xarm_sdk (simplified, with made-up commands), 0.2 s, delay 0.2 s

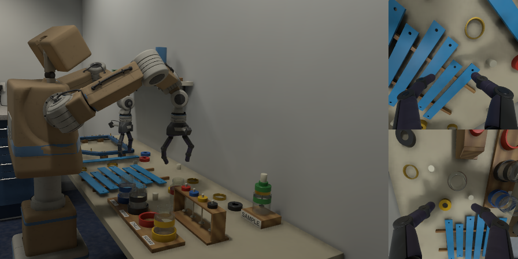R 441 -232 162, 0 0 -100, -100 0 0, 72, tips 0 -45 146, 0 44 147. L 376 178 101, 0 0 -100, 71 71 0, 72, tips 0 44 146, 0 -44 146. Base. Camera -181 -1424 527, 49 85 -18, 87 -50 4
right.set_servo_cartesian([440.5, -231.9, 162.2, 179.9, -0.1, -90.0])
right.set_gripper_position(489)
right.move_thumb(0.0, -44.9, 145.8)
right.move_index(0.0, 44.2, 146.6)
left.set_servo_cartesian([375.7, 178.0, 101.2, -179.9, 0.1, 135.1])
left.set_gripper_position(484)
left.move_thumb(0.0, 44.2, 145.6)
left.move_index(0.0, -44.2, 146.5)
base.move(0.0, 0.0, 0.0)

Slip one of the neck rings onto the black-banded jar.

right.set_servo_cartesian([440.3, -233.1, 162.1, 180.0, -0.1, -90.1])
right.set_gripper_position(488)
right.move_thumb(0.0, -44.7, 145.8)
right.move_index(0.0, 44.8, 146.6)
left.set_servo_cartesian([366.7, 216.5, 117.4, -180.0, 0.1, 135.1])
left.set_gripper_position(471)
left.move_thumb(0.0, 43.7, 145.6)
left.move_index(0.0, -44.0, 146.5)
base.move(0.1, 0.1, 0.0)
